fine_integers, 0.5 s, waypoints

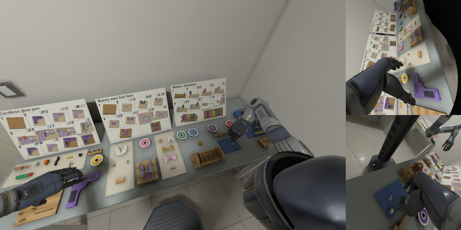R 379 -492 68, 1 4 -100, -44 90 3, 11, tips 17 28 106, 18 65 108, 6 44 74, -10 40 66, -22 39 59. L 310 352 179, 27 17 -95, -43 90 4, 96, tips 15 12 123, 21 -106 124, 4 -106 125, -13 -107 122, -28 -104 102. Base. Camera 110 -22 688, 66 -18 -73, -26 -96 0
37896,-49223,6769,-6995,30444,599,1113,1724,2838,10610,1772,6536,10757,636,4365,7374,-1023,4048,6577,-2157,3937,5921,30986,35213,17945,-6230,27639,1577,9600,1503,1200,12308,2109,-10566,12423,399,-10619,12530,-1253,-10690,12154,-2813,-10437,10222,0,0,0

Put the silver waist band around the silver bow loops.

37819,-50305,3431,-7703,30579,588,1161,1718,2839,10603,1797,6460,10747,635,4403,7355,-1026,4047,6562,-2097,3870,5851,30997,35274,17894,-6232,27648,1565,9600,1501,1195,12310,2112,-10562,12425,399,-10616,12531,-1257,-10692,12153,-2816,-10435,10224,-7,0,-1
